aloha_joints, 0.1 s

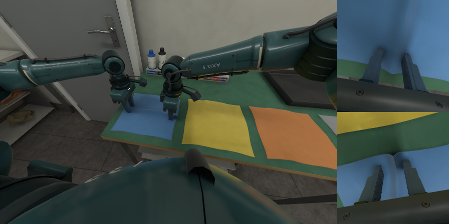R joints 107 0 -114 86 -70 68 -11, 421 64 14, 0 0 -100, -100 0 0, 33. L joints 91 60 -95 112 89 -86 -38, 423 262 14, 0 0 -100, -100 0 0, 30. Torso joints 264. Base. Head 12 49. Camera 106 15 389, 65 13 -75, 20 -98 0
[1.597, 1.039, -1.661, 1.950, 1.559, -1.502, -0.663, 0.28, 1.875, -0.002, -1.985, 1.507, -1.215, 1.194, -0.191, 0.30, 0.264, 0.000, 0.000, 0.000, 0.201, 0.850]

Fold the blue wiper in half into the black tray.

[1.595, 1.039, -1.662, 1.949, 1.558, -1.500, -0.663, 0.29, 1.874, -0.002, -1.986, 1.507, -1.217, 1.192, -0.190, 0.30, 0.264, 0.000, 0.000, 0.000, 0.203, 0.849]
